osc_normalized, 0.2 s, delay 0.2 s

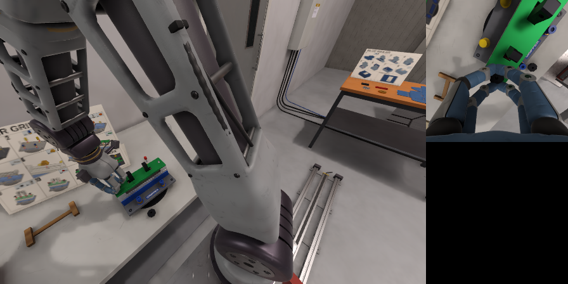R 689 158 123, 4 -1 -100, -85 -53 -3, 0, tips 19 -6 145, 18 2 145, -18 6 145, -18 -5 145. Base. Camera 258 129 564, 51 -54 -66, -73 -69 0

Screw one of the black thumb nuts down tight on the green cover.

[0.000, 0.000, 0.000, 0.000, 0.000, 0.000, 0.86, -0.001, -0.057, 0.014, 0.000, 0.082, 0.023, 0.000, 0.074, 0.024, 0.000, -0.074, 0.022, 0.000, 0.000, 0.000]
